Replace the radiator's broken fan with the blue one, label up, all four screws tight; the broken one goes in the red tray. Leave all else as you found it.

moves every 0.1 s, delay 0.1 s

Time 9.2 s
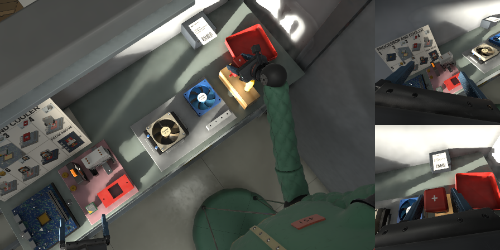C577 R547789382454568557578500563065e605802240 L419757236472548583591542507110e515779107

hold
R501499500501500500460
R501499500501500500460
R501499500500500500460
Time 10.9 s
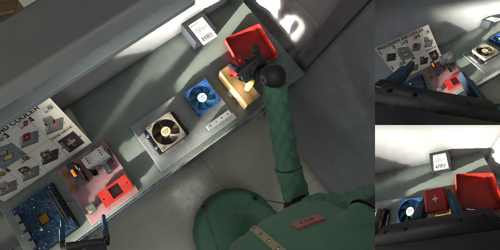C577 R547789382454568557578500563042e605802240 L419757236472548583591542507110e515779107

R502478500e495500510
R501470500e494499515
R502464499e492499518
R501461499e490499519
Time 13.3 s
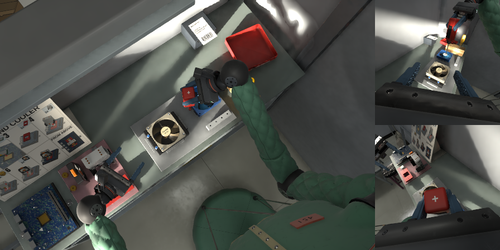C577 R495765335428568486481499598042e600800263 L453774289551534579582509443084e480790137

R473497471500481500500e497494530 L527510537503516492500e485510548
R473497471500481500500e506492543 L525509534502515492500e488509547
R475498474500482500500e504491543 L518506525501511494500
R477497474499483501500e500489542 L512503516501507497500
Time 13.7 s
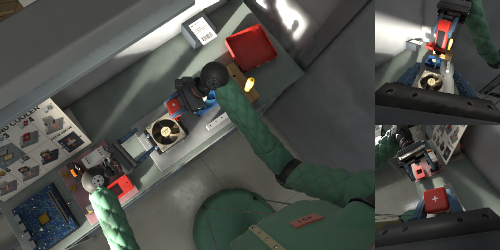C577 R483765323435569468455499589042e599798274 L464779304571524566568501426081e475794156

R483498479499487501500e497491530 L506501505501503499500
R489498486500491500500
R495497492500495500500
hold
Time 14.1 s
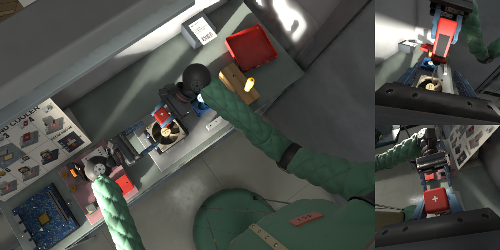C577 R474765315442568455439500579042e598795286 L467780308576521561562500422081e474795161

hold
hold
hold
R501498500
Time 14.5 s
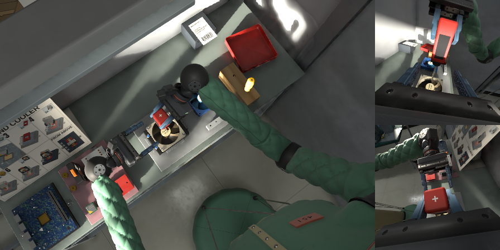C577 R474765314443568454437500578042e598795286 L467780308576521561563500422081e474795161

L502497500
hold
hold
hold
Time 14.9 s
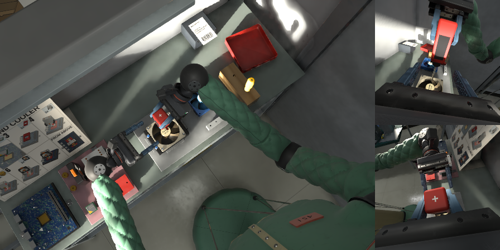C577 R474765314443568454437500578042e597795286 L467780309576521561563500422081e474795161

L505499502
L509501506
L515503512
L520505517
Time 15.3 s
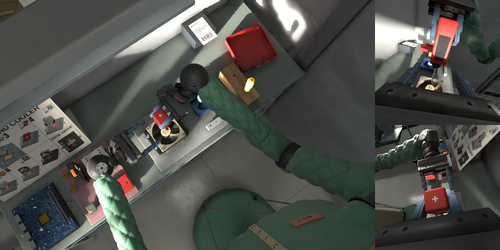C577 R474765314443568454437500578042e598795286 L469781310576521561563500422081e475795162

L522507519
L521506518
L517504514
L510502510
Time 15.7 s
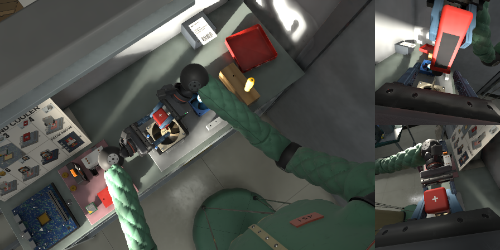C577 R474765314443568454437500578042e597795286 L478784319576521561563500422081e479797169

L503501506
L500499504
L498498503
L498499504
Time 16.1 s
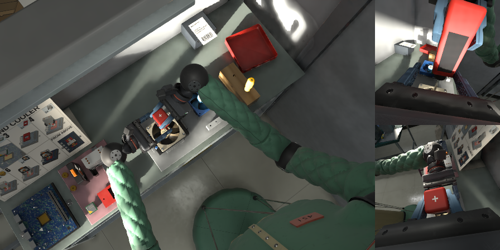C577 R474765314443568454437500578042e597795286 L478784321576521561563500422081e479798170

L498499504
L498499504
hold
hold
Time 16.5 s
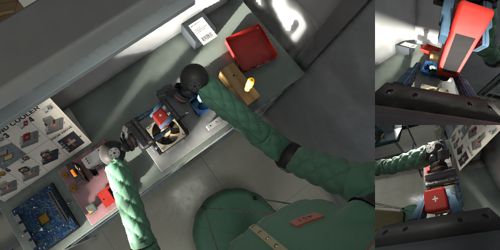C577 R474765314443568454437500578042e598795286 L477784323576521561562500422081e478797172

L500497496
L498496491
L490495481e496498490
L483494473499499500500e494496483
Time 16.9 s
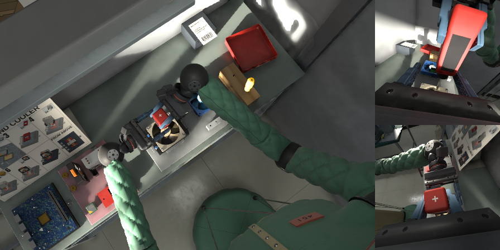C577 R474765314443568454437500578042e597795286 L476784320576521561563500422081e477797171

L482496469499496501500e497495475
L485500468498493502500e504496469
L492508469497489502500
L497513472496485502500
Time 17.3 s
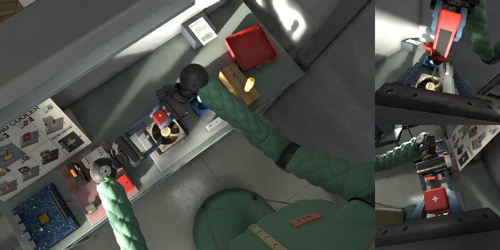C577 R474765314443568454437500578042e597795286 L468783307571524566568499427081e477795159

R502498499500502500500 L501516473496484503500
R501499497500505500500 L501516472496483503500
R499500493500510500500 L501516473496483503500
R498502490500514500500 L501517472496484503500
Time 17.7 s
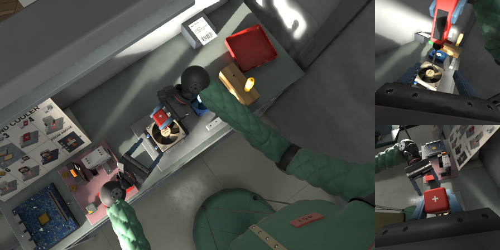C577 R474765314441568457442500581042e598795285 L467790296552530580584498445081e490794141

R497502489500516501500 L500516472496484503500e543494473
R498502490500517501500 L500515474497485503500e544494479
R498502490500517500500 L500512480497488502500e534495485
R499503490500517500500 L501507488498492501500
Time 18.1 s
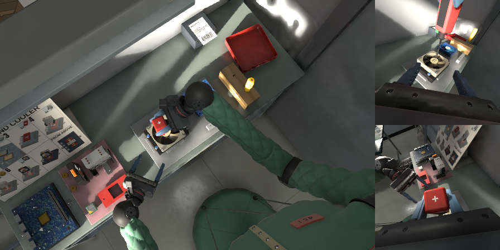C577 R472767309432568472462500593042e600799273 L467798284533536587594500465081e509791128

R498503489500517500500 L501503495
R498503489500517500500
R499502489500517500500
R499502489500516500500
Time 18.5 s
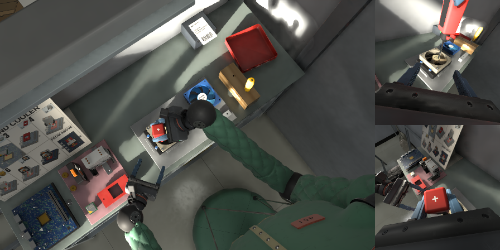C577 R470769304427568492489500599042e600801255 L467799283528538588595500470081e515790126

R500503489500514501500e494500458
R501505489500511501500e495499461
R501505491500506500500e498499476
R501504494
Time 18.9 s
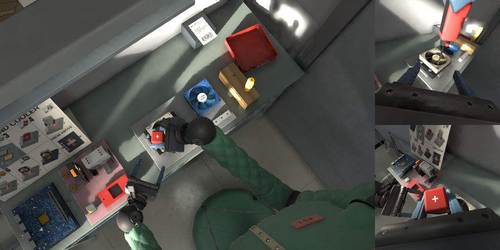C577 R470771300426568504505500600042e599802242 L467799282528538588595500470081e515790126

R501502498
hold
hold
hold
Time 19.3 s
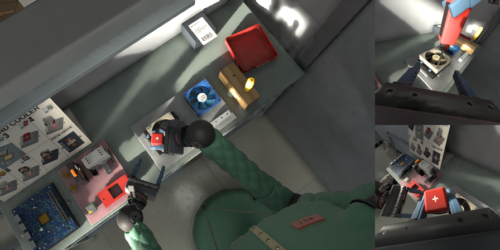C577 R470772300427568504505500600042e600801240 L467799283528538588595500470081e515790126

hold
L501498499
hold
R502497499
hold
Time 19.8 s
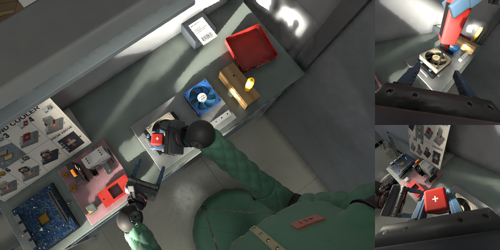C577 R470772300427568504505500600042e600801240 L467799282528538588595500470081e515790126

hold
hold
R503500500500501501500
R504501501
R504502501500500501500
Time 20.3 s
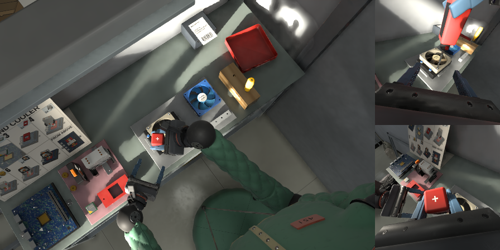C577 R470773300426568504506500600042e600801239 L467799282528538588595500470081e515790126

R503502500
R502501501
R502499502
R501498499
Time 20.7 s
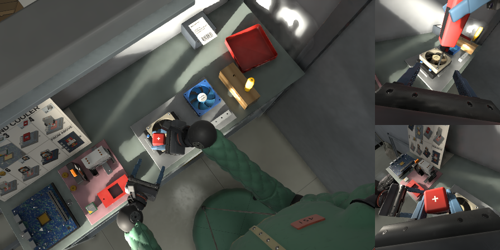C577 R471774300426567504505500600042e601802239 L467799282528538588595500470081e515790126

R500498496
hold
R502498499
R502500501
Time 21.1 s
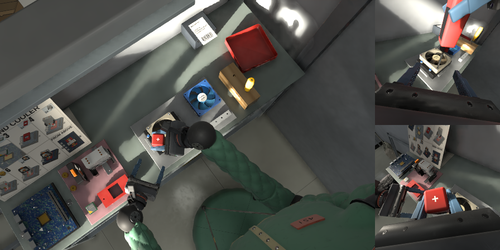C577 R470774299426567504506500600042e601802238 L467799282528538588595500470081e514790126

R502500502
R502500501
hold
hold
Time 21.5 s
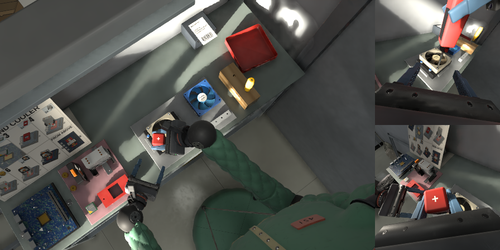C577 R470774300426567504505500600042e601802238 L467799282528538588595500470081e514790126

R501502499
R501504499
R501506499
hold
hold
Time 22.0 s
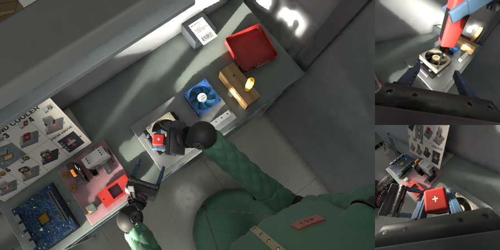C577 R471774299426567504506500600042e602802238 L467799282528538588595500470081e514790126

hold
hold
R500507500
hold
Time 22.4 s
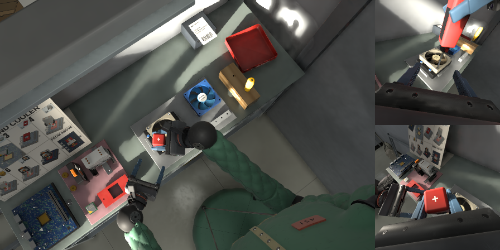C577 R471774299426567504506500600042e601802238 L467799282528538588595500470081e514790126

hold
R500507500
hold
R500507500
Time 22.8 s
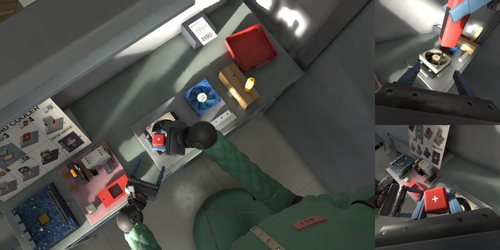C577 R471774299426567504506500600042e601802238 L467799282528538588595500470081e514790126

hold
hold
hold
R500507500
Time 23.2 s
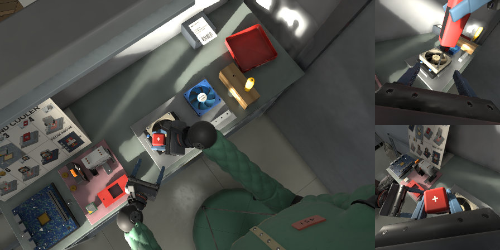C577 R471774300426567504506500600042e601802238 L467799282528538588595500470081e514790126

hold
hold
hold
hold
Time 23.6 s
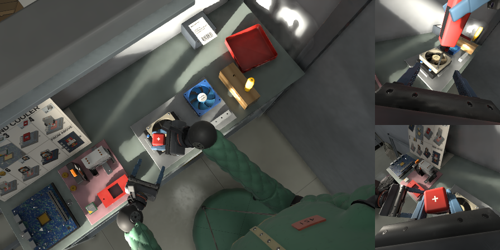C577 R470774300426567504506500600042e601802238 L467799282528538588595500470081e514790126

hold
R500507500
hold
hold
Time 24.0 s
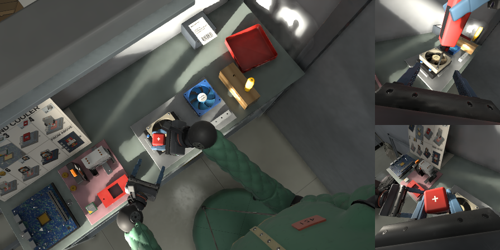C577 R470773300426567504506500600042e601802238 L467799282528538588595500470081e514790126

hold
hold
R501506499
R501506499
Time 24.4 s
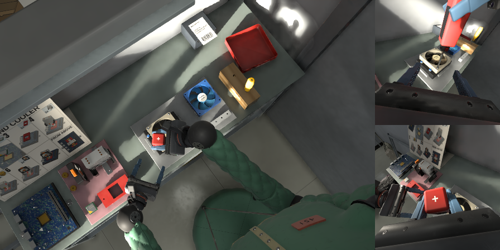C577 R470774300426567504506500600042e601802238 L467799282528538588595500470081e514790126

hold
hold
hold
hold
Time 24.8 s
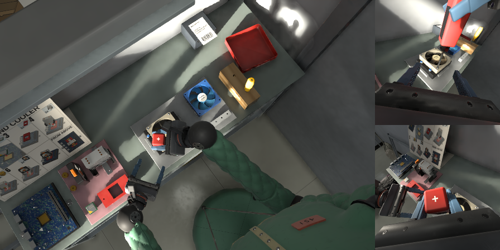C577 R470774299426567504506500600042e601802238 L467799282528538588595500470081e514790126

R501505500
hold
hold
hold
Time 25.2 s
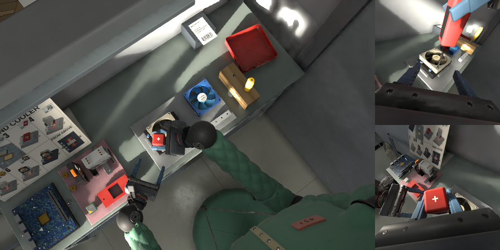C577 R470773300426567504505500600042e601802238 L467799282528538588595500470081e514790126

hold
R500499500e499500505
R500494500
R500491500
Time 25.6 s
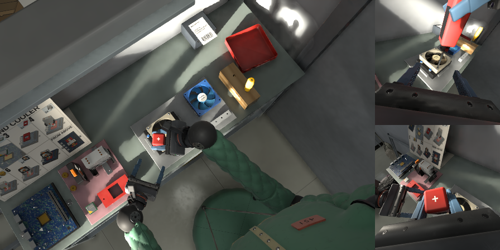C577 R470773300426567504506500600042e601802239 L467799282528538588595500470081e514790126

R500490502e494499508
R494491511e494499524
R487493521e486498532
R479495532e476495533
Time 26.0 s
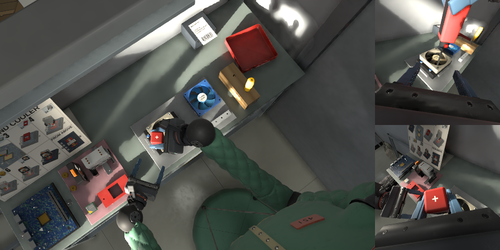C577 R468770303426567504506500600042e598801247 L467799282528538588595500470081e515790126

R474498537e477494541
R476500535e482493540
R482502529e486494530
R490502517
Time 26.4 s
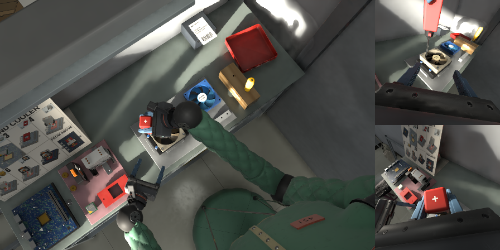C577 R458771316426567504505500600042e591799259 L467799283528538588595500470081e514790126

R496502508
R500501502
hold
hold
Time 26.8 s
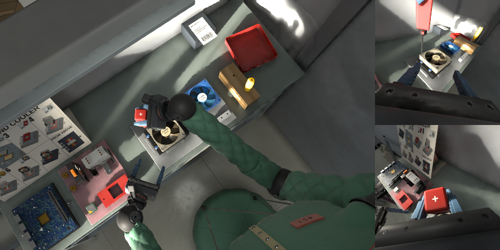C577 R455772321426567504505500600042e589798262 L467799282528538588595500470081e515790125

hold
hold
R501499500
R501500499
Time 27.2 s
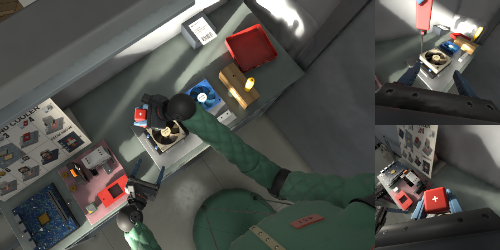C577 R455773321426567504505500600042e589798262 L467799282528538588595500470081e515790125

R502501499
R502501499
R502502500
R501502500
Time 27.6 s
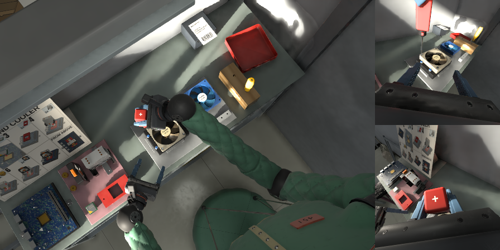C577 R455774321426567504505500600042e589799262 L467799282528538588595500470081e515790125

hold
hold
R502502499
R502504500
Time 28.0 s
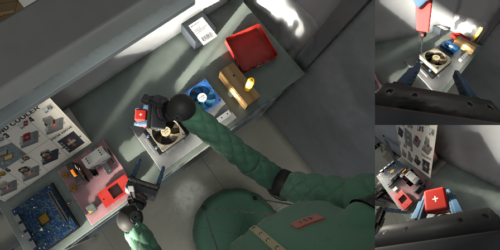C577 R455774321426567504505500600042e589799262 L467799282528538588595500470081e515790125

R502506500
hold
hold
hold
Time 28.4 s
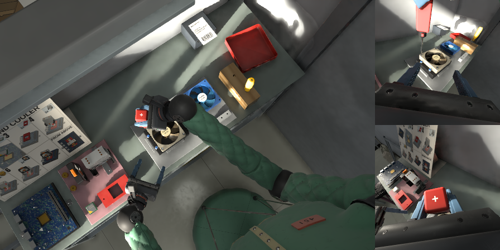C577 R455774321426567504505500600042e590799261 L467799282528538588595500470081e514790126

hold
hold
hold
hold
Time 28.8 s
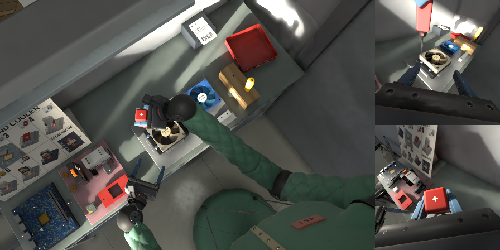C577 R455774321426567504505500600042e590799262 L467799282528538588595500470081e514790126

hold
hold
hold
hold
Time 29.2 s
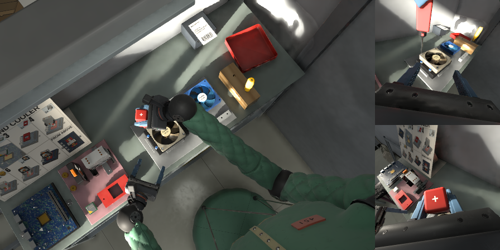C577 R455774321426567504505500600042e590799262 L467799282528538588595500470081e514790126

hold
R501507500
hold
hold
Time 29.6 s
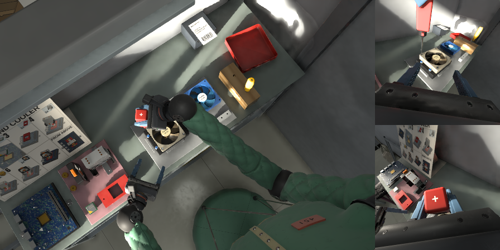C577 R455774321426567504505500600042e589799262 L467799282528538588595500470081e514790126

hold
hold
R500507500
hold
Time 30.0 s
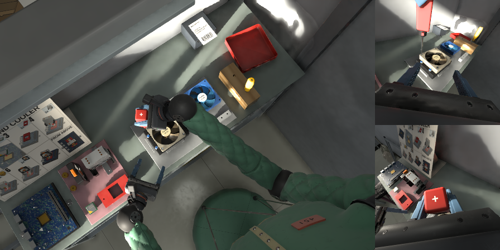C577 R455774321426567504505500600042e590799262 L467799282528538588595500470081e514790126

hold
hold
R501507500
hold
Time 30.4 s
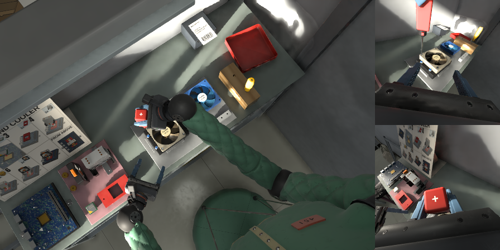C577 R455773321426567504505500600042e589799262 L467799282528538588595500470081e514790126

hold
hold
R501507500
hold
